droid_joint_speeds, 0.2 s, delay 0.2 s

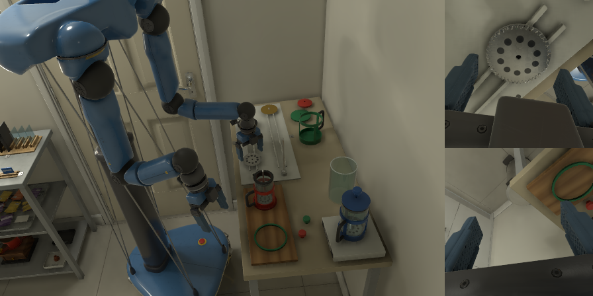R joints 14 -9 132 0 -106 2, 402 -298 220, 29 -8 -95, 28 96 1, 94. L joints 0 -7 100 0 -93 -42, 392 213 46, 0 0 -100, -68 -73 0, 94. Torso joints 845. Base. Camera 741 -1016 1136, -28 72 -63, 96 26 -12

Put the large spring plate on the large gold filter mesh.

[0.00, 0.00, -0.01, 0.00, 0.00, 0.00, 0.00, -0.01, 0.03, -0.19, 0.00, 0.15, 0.01, 0.00, 0.000, 0.000, 0.000, 0.00]
